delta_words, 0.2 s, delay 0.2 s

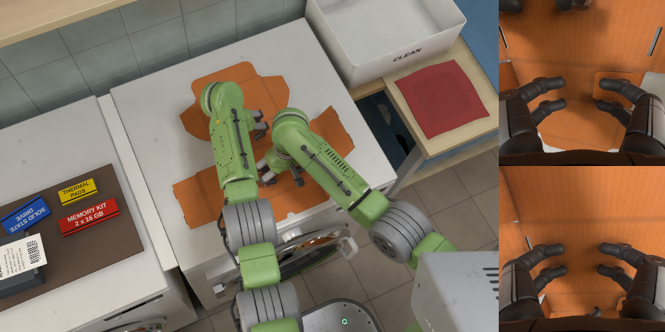R 88 1274 492, -1 100 0, -91 -1 -41, 45, tips 18 -30 131, 18 31 131, -18 30 131, -18 -31 130. L -10 1262 582, 18 98 9, -89 20 -40, 44, tips 18 30 130, 18 -30 130, -18 -31 130, -18 30 129. Base. Camera 1274, 0 93 37, 100 0 0

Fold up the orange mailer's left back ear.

R right 2 down 16 near 3 tipnear 1 open 7t500498504i500504502m500500500r500494504 L away 1 tipaway 0 open 1t501501502i500500500m500500500r500501502 B500500500
